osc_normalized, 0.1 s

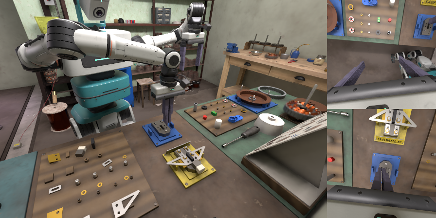R 455 97 67, 0 0 -100, -24 -97 0, 4. L 315 401 219, 0 0 -100, 0 -100 0, 128. Base. Camera 832 -282 444, -62 59 -52, 68 74 2

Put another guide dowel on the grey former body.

[0.002, 0.000, -0.013, 0.000, 0.000, 0.000, 1.00, 0.000, 0.000, 0.000, 0.000, 0.000, 0.000, -1.00, 0.000, 0.000, 0.000]
